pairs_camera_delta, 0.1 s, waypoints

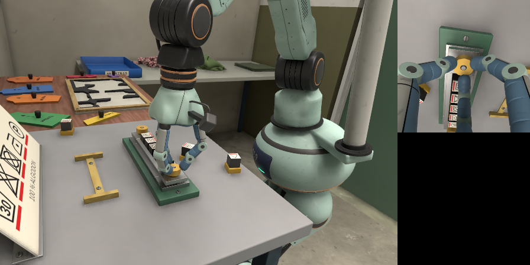R -48 58 516, -9 92 39, -99 -4 -13, 20, tips 0 -19 146, 15 9 146, -15 10 146. Base. Camera 323, 8 -92 -39

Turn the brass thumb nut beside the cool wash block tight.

position x=+0 y=+1 z=+1 rotation rx=-2.5 ry=+25.7 rz=+10.8 grip=-15 thumb thumb_x=+0 thumb_y=+4 thumb_z=-2 index index_x=-6 index_y=-3 index_z=-3 middle middle_x=+5 middle_y=-5 middle_z=-3 | base forward=+0 left=+1 turn_left=+0.0
